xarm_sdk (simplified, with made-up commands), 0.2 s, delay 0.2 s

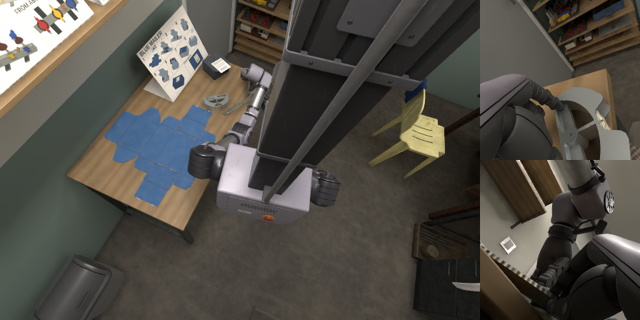R 650 78 838, 61 79 -7, -1 9 100, 0, tips 16 39 124, 21 53 125, 5 54 125, -11 54 121, -29 50 109. L 713 139 855, 1 0 -100, -95 -31 -1, 55, tips 15 0 124, 25 -98 127, 5 -43 74, -11 -40 66, -27 -37 60. Base. Camera -300 98 1940, 43 0 -90, 20 -97 10
right.set_servo_cartesian([649.6, 77.9, 837.5, 93.8, 3.7, 142.7])
right.set_gripper_position(0)
right.move_thumb(15.9, 39.1, 123.8)
right.move_index(21.0, 53.4, 125.3)
right.move_middle(5.0, 53.5, 124.6)
right.move_ring(-11.4, 53.9, 121.3)
right.move_little(-28.6, 49.6, 109.4)
left.set_servo_cartesian([712.9, 139.4, 855.1, -179.3, -0.1, -72.0])
left.set_gripper_position(488)
left.move_thumb(14.7, -0.4, 124.3)
left.move_index(25.2, -98.1, 126.7)
left.move_middle(5.0, -43.1, 74.3)
left.move_ring(-11.3, -40.0, 65.8)
left.move_little(-27.0, -37.3, 59.6)
base.move(0.0, 0.0, 0.0)

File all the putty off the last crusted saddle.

right.set_servo_cartesian([656.3, 77.7, 838.4, 93.7, 3.4, 142.6])
right.move_thumb(21.8, 74.2, 103.8)
right.move_index(19.0, 34.0, 115.7)
right.move_middle(5.0, 41.1, 117.5)
right.move_ring(-11.4, 49.9, 120.3)
right.move_little(-28.8, 50.0, 109.4)
left.set_servo_cartesian([710.9, 138.5, 846.1, -178.7, -0.1, -71.8])
left.set_gripper_position(706)
left.move_thumb(18.1, 17.3, 120.3)
left.move_index(27.2, -117.2, 118.6)
left.move_middle(5.0, -43.1, 74.4)
left.move_ring(-11.4, -40.0, 65.9)
left.move_little(-27.2, -37.6, 59.1)
base.move(0.2, 0.1, 0.0)
